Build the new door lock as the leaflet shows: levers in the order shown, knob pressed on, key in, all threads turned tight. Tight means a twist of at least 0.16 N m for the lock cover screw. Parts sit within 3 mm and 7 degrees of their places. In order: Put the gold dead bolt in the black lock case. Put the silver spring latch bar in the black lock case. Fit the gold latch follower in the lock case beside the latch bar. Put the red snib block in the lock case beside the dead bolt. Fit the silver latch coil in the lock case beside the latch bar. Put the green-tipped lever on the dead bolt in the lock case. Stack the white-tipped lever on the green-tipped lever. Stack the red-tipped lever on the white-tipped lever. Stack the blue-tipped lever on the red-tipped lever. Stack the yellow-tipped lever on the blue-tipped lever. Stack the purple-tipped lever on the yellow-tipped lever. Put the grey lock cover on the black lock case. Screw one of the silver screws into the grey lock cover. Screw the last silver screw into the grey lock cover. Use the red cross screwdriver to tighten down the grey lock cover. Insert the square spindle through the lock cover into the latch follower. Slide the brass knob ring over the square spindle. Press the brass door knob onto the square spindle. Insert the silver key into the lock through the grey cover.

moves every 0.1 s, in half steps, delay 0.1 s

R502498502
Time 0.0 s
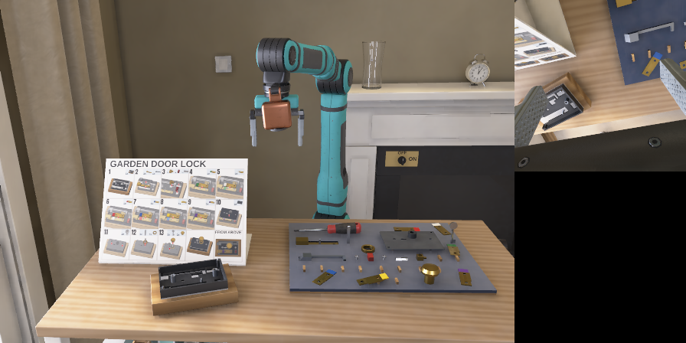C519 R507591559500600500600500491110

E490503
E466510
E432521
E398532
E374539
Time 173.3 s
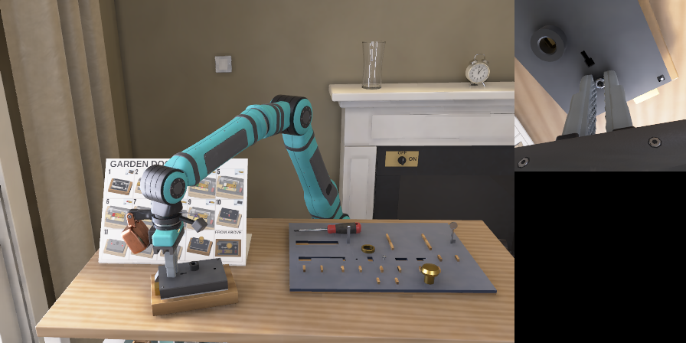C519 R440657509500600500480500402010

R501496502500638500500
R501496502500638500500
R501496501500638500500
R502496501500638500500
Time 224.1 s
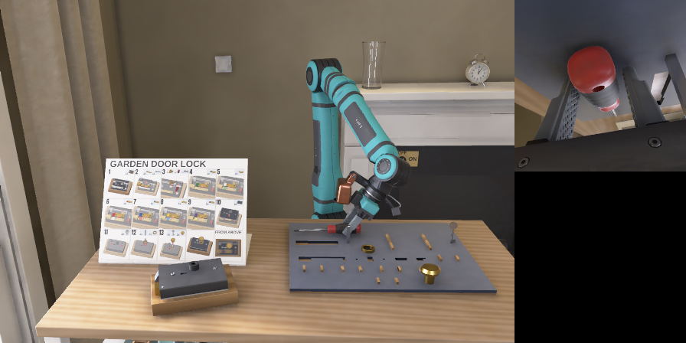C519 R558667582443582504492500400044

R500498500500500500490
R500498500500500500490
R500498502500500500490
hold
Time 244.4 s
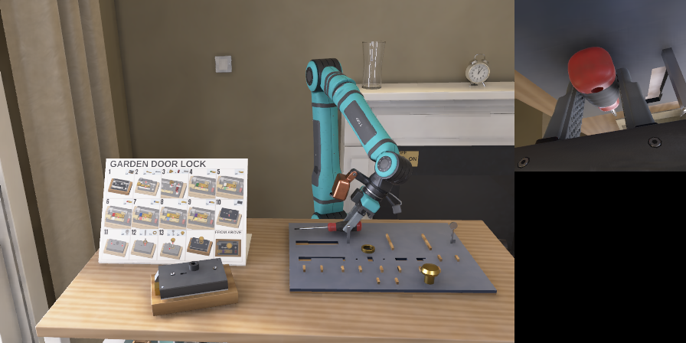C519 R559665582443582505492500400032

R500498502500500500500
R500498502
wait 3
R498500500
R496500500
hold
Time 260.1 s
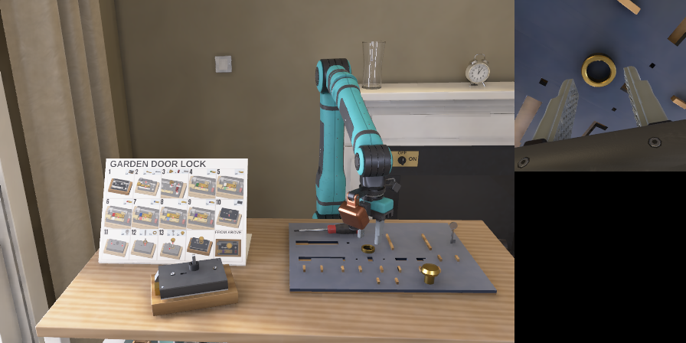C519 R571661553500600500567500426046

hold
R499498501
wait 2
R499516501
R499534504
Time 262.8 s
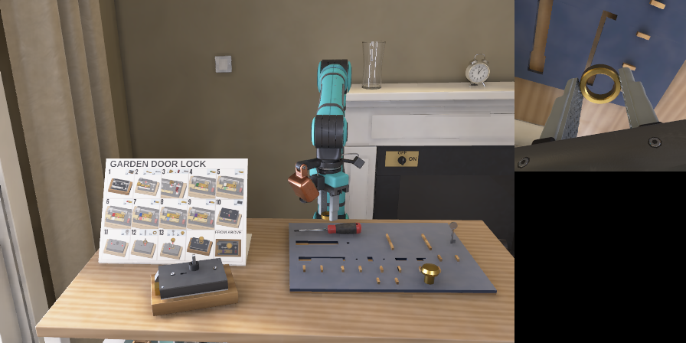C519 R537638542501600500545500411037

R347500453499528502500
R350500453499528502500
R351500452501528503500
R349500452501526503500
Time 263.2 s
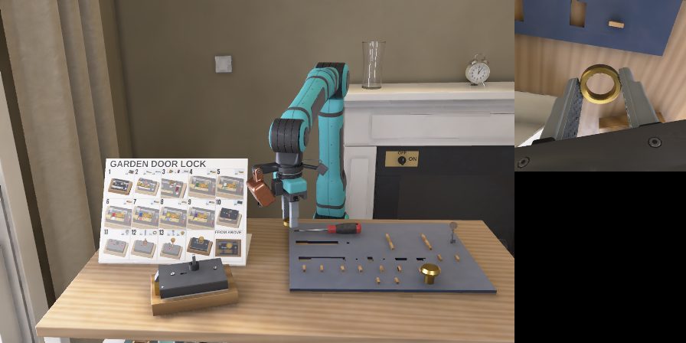C519 R511637534501600500529500404037

R349500453499526502500
R349500453500526502500
R350502453500526502500
R352506452500526502500
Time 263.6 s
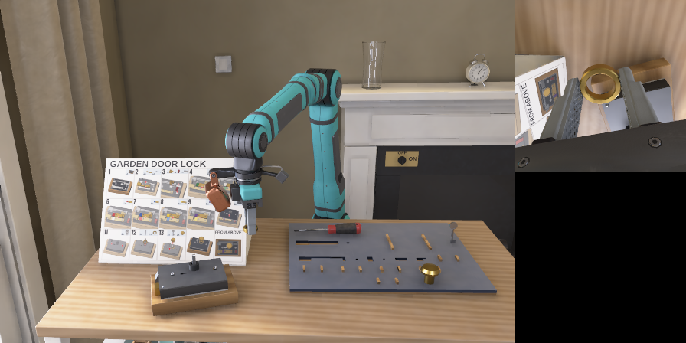C519 R485637526501600500514500401037

R353510452500522502500
R365518456500518502500
R384526462500512502500
R421534476
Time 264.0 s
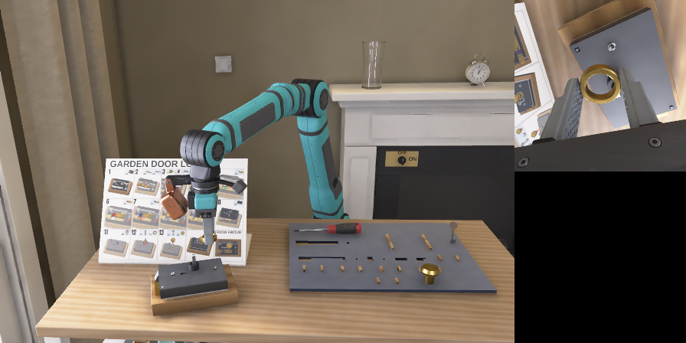C519 R463639518500600500502500400037

R458536486
R486524496
hold
hold
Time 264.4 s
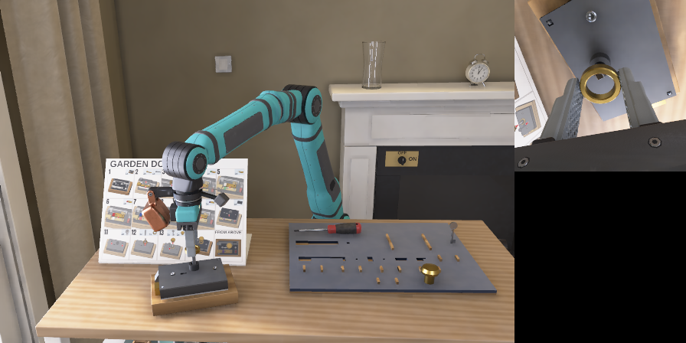C519 R452645515500600500499500400037

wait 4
R504498502
hold
hold
hold
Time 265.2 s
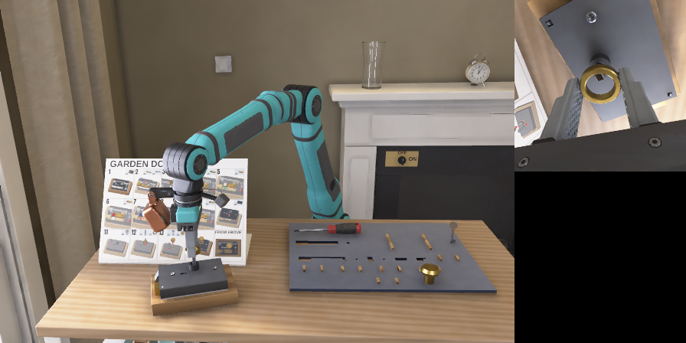C519 R452645515500600500500500400037

hold
R502498502500500498500
R502500500500500496500
R502504500
R502508502
R502510502
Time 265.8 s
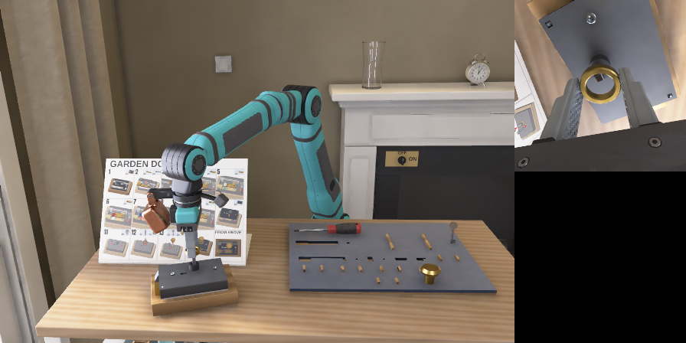C519 R452646515501600500500500400037

R502510502
R502510502
R502510502
R502508502
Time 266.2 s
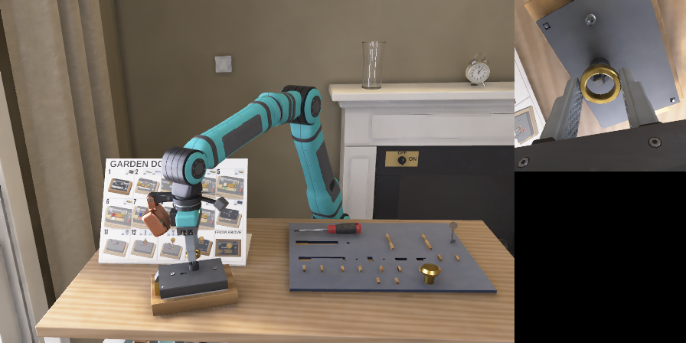C519 R452648515502600500500500400037

R502508502
R502510502
R502510502
R502510502
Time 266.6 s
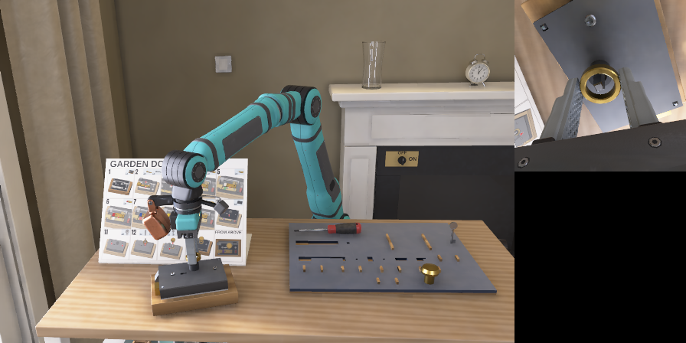C519 R452650515502600500500500400037

R502510502
R502510502
R502508502
R502508500
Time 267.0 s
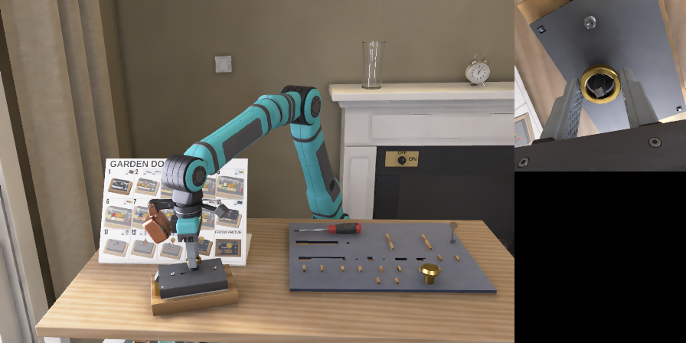C519 R452653515502600500500500400037

R502508502
R502510502
R502510502
R502510502
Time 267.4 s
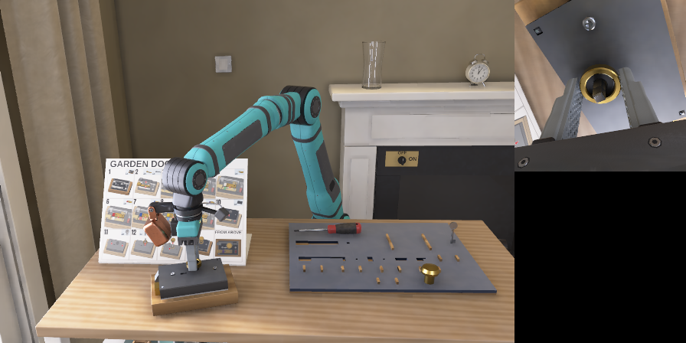C519 R452655515502600500500500400037

R502508502
R502504500
R502500500
hold
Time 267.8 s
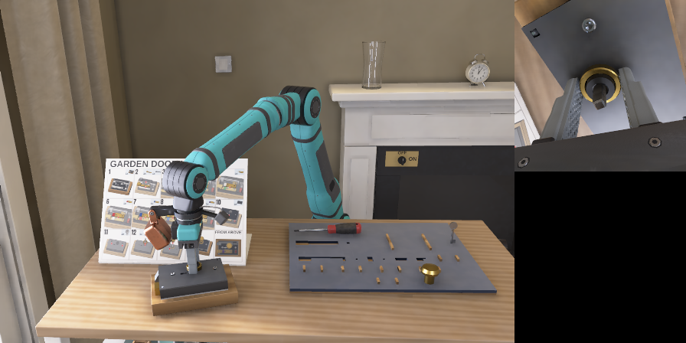C519 R452657515502600500500500400037

hold
R502498502500500500510
R502498502500500500507
hold
hold
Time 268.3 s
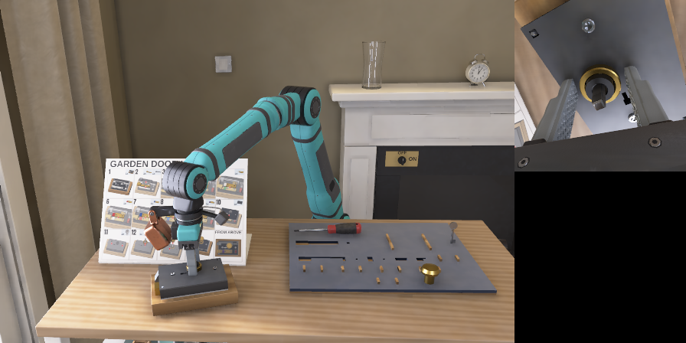C519 R452657515501600500499500400047

R502486502
R502466502
R512444502498498500500
R532428502500496500500
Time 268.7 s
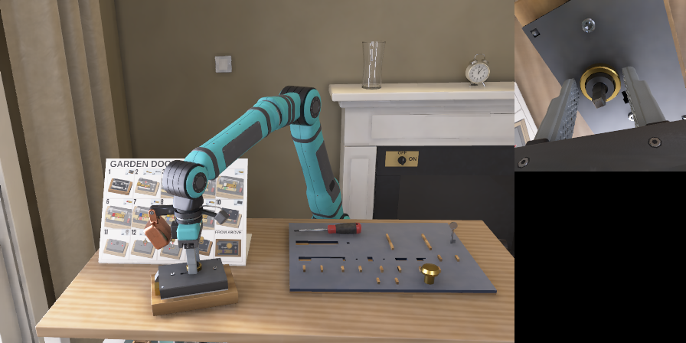C519 R452655515502600500500500400044

R566434500500492500503
R604456498500488500500
R634480498500482500503
R650494497500480500500
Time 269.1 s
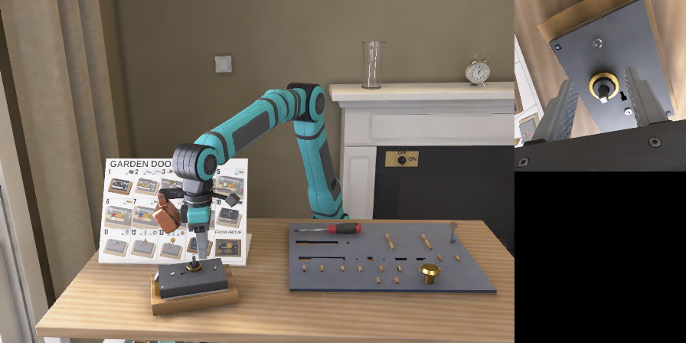C519 R461645515502600500503500400047

R652496497500476500503
R653498499500476500500
R653498500500474500500
R654496500498474500500
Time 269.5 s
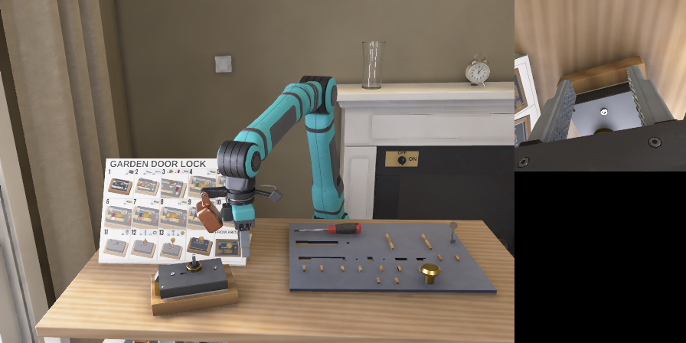C519 R487645514501600501517500401052

R654496497498474500505
R655496498498474500500
R655498498500474500500
R655498497501474498500
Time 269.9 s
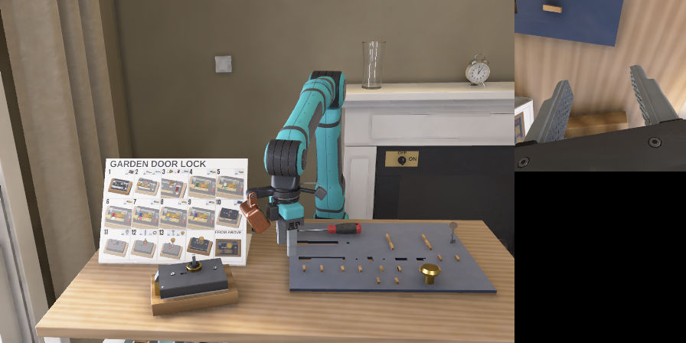C519 R513645513500600500532500405057

R655498499501474498500
R653496498499474497500
R654496498498472499500
R653498496498472499500
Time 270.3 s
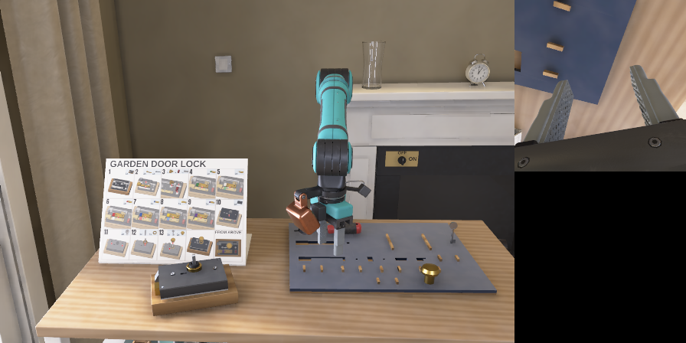C519 R540645513500600500546500411057

R654500497500474500500
R654498496501476498500
R653500497499476497500
R652504496500478497500
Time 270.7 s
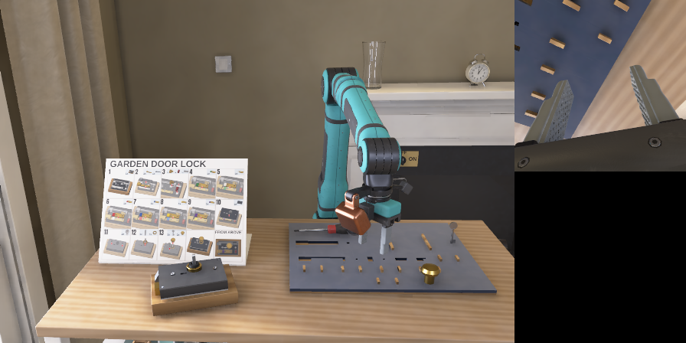C519 R566645512499600500560501420057

R645512498498482499500
R630522499500486500500
R599530498
R561534500500496497500
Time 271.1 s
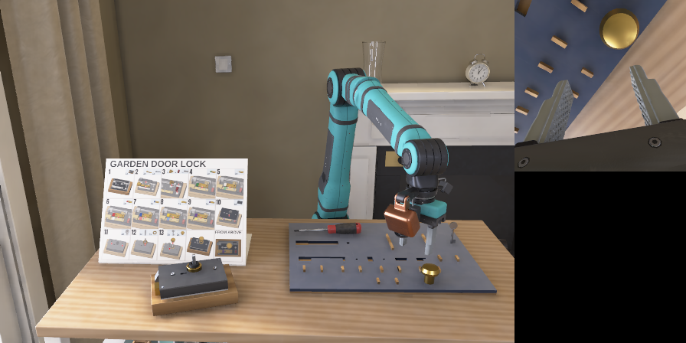C519 R591647512499600500569501427057

R527528501500498497500
R507516501
hold
hold
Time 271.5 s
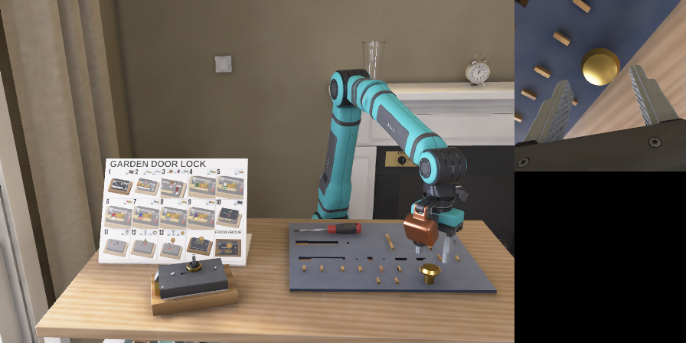C519 R599652511500600500571500429057

hold
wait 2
R496498501
hold
hold
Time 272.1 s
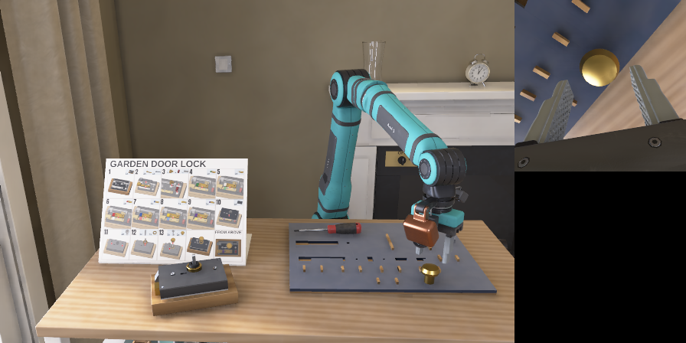C519 R599652511500600500571500429057

hold
hold
R497514503
R497530503
R499550501
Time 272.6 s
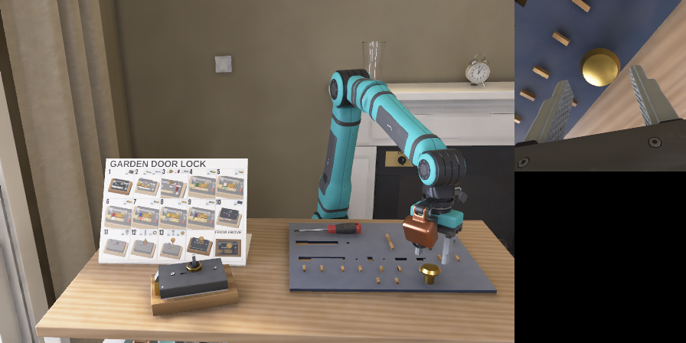C519 R599653511500600500570500429057

R499556501
R499548501
R499534501
R499516501
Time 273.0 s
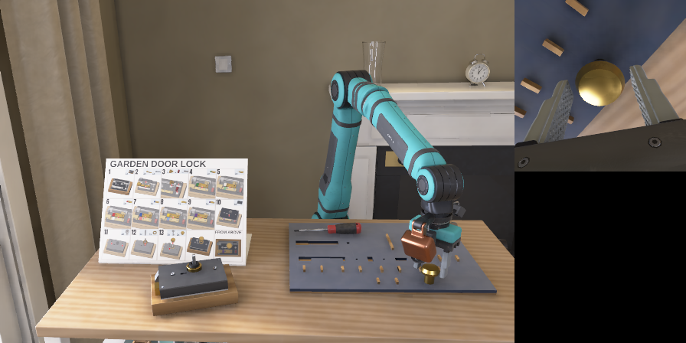C519 R599663511500600500570500429057

R499504501499500499460
R499498501500500500460
R497496503500500500460
R500496503500500500490
R500496503500500500490
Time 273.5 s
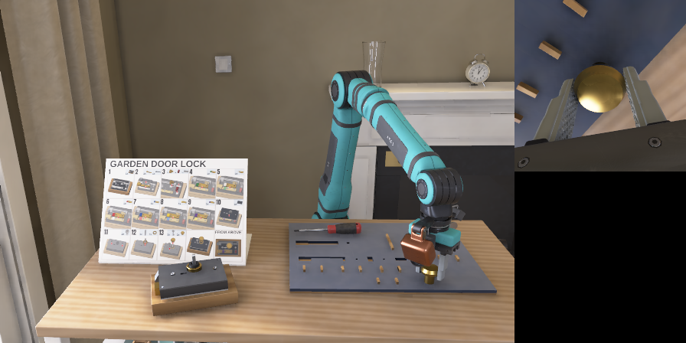C519 R599664511500600500571500429045

R500486503500500500490
R497472503500502500500
R490442501
R479416502499506499500
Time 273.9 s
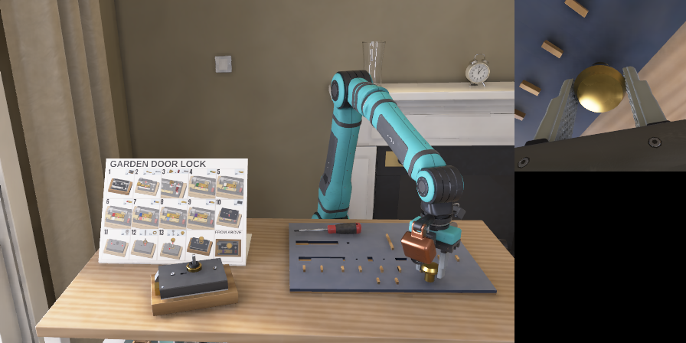C519 R599662511500600500570500429045

R449404503500510500500
R415410504500514500500
R380436506500518500500
R357460504500520500500
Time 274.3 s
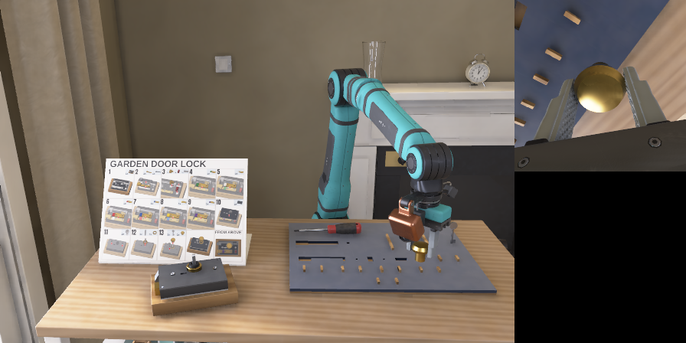C519 R589647511500600500566500425045

R346482506500524500500
R344490504500524503500
R344494507500524503500
R344494506501524503500
